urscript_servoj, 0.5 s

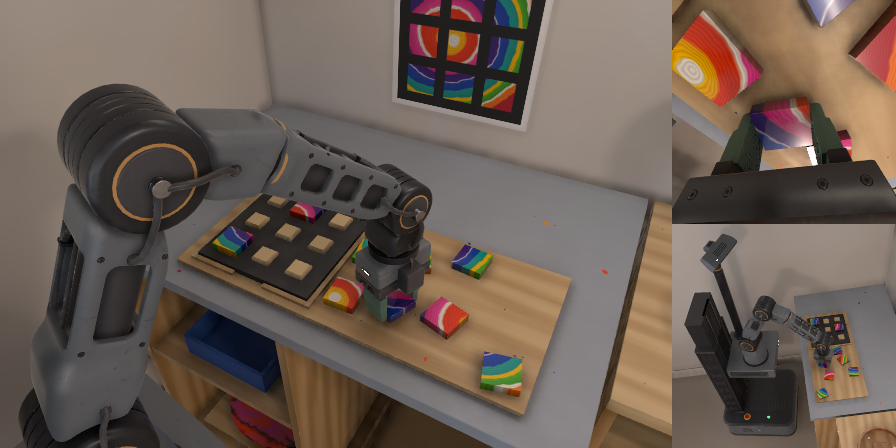R joints 14 19 110 0 51 -89, 468 -102 38, 0 0 -100, 97 -25 0, 50. Torso joints 361. Base. Camera 23 -393 636, 57 51 -65, 63 -77 -5
servoj([0.2446, 0.3295, 1.9208, -0.0002, 0.8891, -1.5586])
rq_move(121)
set_torso([0.361])
set_base([0.000, 0.000, 0.0000])

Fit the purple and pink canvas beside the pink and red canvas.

servoj([0.1149, 0.2761, 1.8497, -0.0011, 1.0202, -0.9718])
rq_move(142)
